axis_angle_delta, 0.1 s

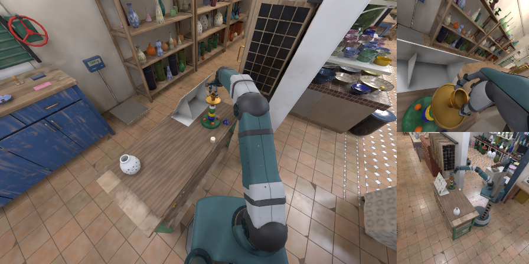R 789 168 291, 0 0 -100, 98 20 0, 13, tips -4 27 125, 34 65 125, 6 44 70. Base. Head 7 52. Camera 15 182 847, 61 7 -79, 12 -99 0

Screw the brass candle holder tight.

position: 0.0 0.0 0.0; rotation: -0.16 0.93 -0.32 0.1; gripper: 0.0; thumb: 1.1 0.9 0.0; index: -0.6 -0.9 -0.2; middle: 0.0 0.0 -0.1
